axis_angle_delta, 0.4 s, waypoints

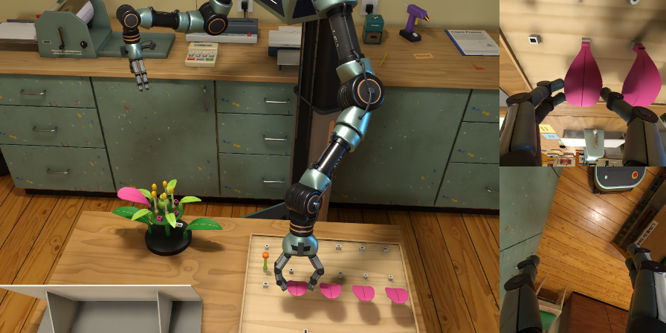R 481 -329 244, 0 0 -100, 0 100 0, 126, tips 0 -75 146, 12 74 147, -12 74 147. L 358 655 90, 19 31 -93, -86 52 0, 51, tips 0 35 146, 12 -34 146, -12 -33 146. Base. Camera 822 1311 1111, -35 -70 -62, -90 44 0

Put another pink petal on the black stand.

right position: 0.0 0.0 0.0
left position: 0.0 0.0 0.5; gripper: 3.6; thumb: 0.0 -0.6 -0.1; index: 0.0 0.6 -0.1; middle: 0.0 0.4 0.0
base: 0.0 0.0 0.0
